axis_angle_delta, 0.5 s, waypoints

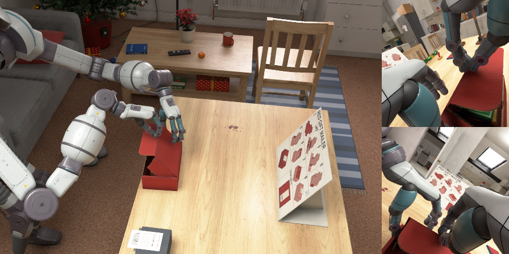R 716 22 975, 38 2 -92, 92 6 38, 0, tips 21 52 152, 30 66 154, 6 65 154. L 769 85 908, 3 -34 -94, -67 69 -27, 69, tips 21 -13 154, 30 -102 155, 5 -102 155. Base. Camera 1028 -1320 2161, -9 76 -64, 99 13 2

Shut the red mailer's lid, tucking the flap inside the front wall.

right position: -3.4 -0.2 -4.0; rotation: 0.06 -1.00 0.00 16.2; thumb: 0.1 0.2 0.0; index: 0.0 -0.3 -0.1; middle: 0.0 0.0 -0.1
left position: -1.6 -0.1 -0.8; rotation: 0.10 -0.99 0.09 2.8; gripper: 6.7; thumb: 0.1 -0.2 0.0; index: 0.1 0.0 0.0
base: 0.0 0.0 0.0
